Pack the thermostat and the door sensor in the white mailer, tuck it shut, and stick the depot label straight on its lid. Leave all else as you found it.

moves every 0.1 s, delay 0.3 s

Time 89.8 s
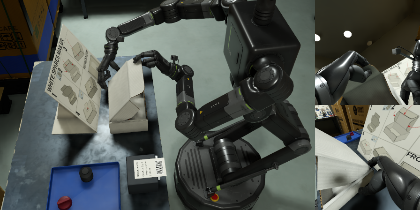C549 R449757506542577451424500435077t515501624i523594625m506592625r490540566l478539560e515707578 L477718500401505488505600501000t515459623i524447625m507448626r490459557l478459552e532731427

Ri501494501 L498521498498499514500t504473486i496518492m498518489e514511515
Ri501493501 L496524498499500508500t501490497i498506498m499507497r500499500e514510514
Ri501491501 L493526497499500501500t500501500i501500500m500501500r501501500e514509512
Ri501491501 L493525497500499495500t501501500i502499500m501499500e513508508
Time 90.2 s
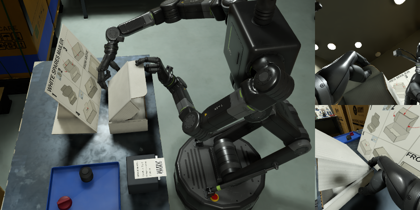C549 R449756506542577451424500435077t515501624i523596625m506592625r490540566l478539560e515707577 L479723500403478488478598498000t515458622i524447626m507447626r490458556l478458551e539738430

Ri501490501 L494523497501499490500t500499499i501501499m500501499
L494520498502500485500t500499499i499503498m500503498
Ri502490501 L493518498502500482500t500501499i499502498m499504497
Ri502489501 L491515497501499483500t500506499i499497497m499501496r500502502l500501501
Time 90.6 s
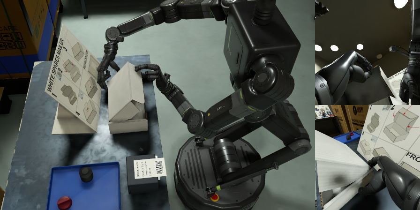C549 R449756506542577451424500435077t515501624i523595625m506592625r490540566l478539560e515707577 L478733500403477488477597497006t515462623i524442627m507441628r491458556l478458551e544742435

Ri502488501 L492510496501499485500t500511499i499490497m498499494r500501506l501502505
L500502497501500487500t500515499i499486498m498496494l500502504
Ri500491500 L511493499501500488500t500504501i500496501m499499497r499500504l501502504
Ri500494500 L520487500501500486500t500503501i500497501m499496499r499500502l501502503
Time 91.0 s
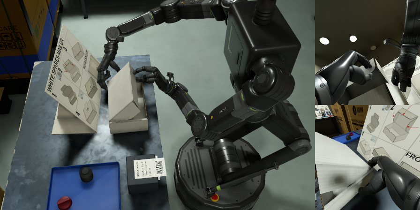C549 R449756506542577451424500435076t515501624i524593625m506592625r490540566l478539560e515707577 L476740499401497487498600500018t515469624i524439625m507433627r491460557l478459552e548744434

Ri500496500 L525483500502501484500t500502501i500496501m500495501r500500502l501501503
Ri500499500 L525481499501503483500i499495500m501494502r500500502
Ri500501500 L523481498501505483500i499496500r500500502
Ri500502500 L521480497501506484500m501499502r500500502l500500501e509504491
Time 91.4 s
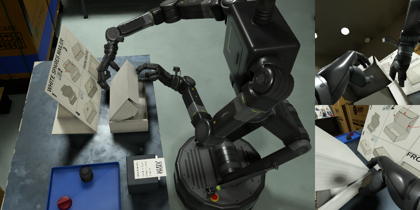C549 R449757506542577451424500435072t515501624i524585626m506592625r490540566l478539560e515707578 L481737500402517488517598502035t515478624i524427626m505429623r490460563l479462557e552747430

Ri499503500 L519477497501506484500i500501500m500501501r500500502e506503495
Ri499505500 L513474496501506484500i501502500l500499501e502501502
Ri499505500 L506471496500506484500
L498467496499505484500e486493513
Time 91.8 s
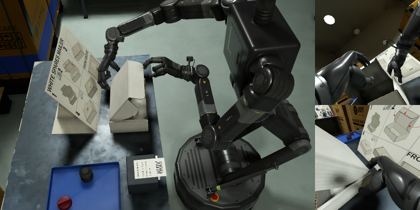C549 R450757506542577451424500434073t515501624i525586626m506592625r490540566l478539560e515707578 L491730500409542496542591501044t515482624i523422626m507424625r490460565l479462559e558750425

L491466496499505484500i500501500e469483514
L483469496499505484500e457475509
L477476495499506484500e454469502
L468485495499506485500e454465491
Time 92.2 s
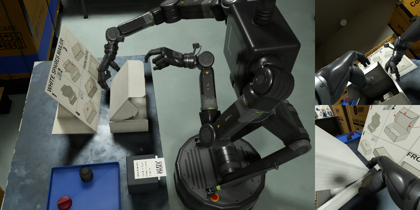C549 R450756506542577451424500434075t515501624i523591626m506592625r490540566l478539560e515707578 L493718498422563502562578497042t515482625i524424626m506425625r490460566l479461559e556749428

L461492494498506487500e462467486
L463497494499505489500e475476489
L472499496500504491500
L484499498
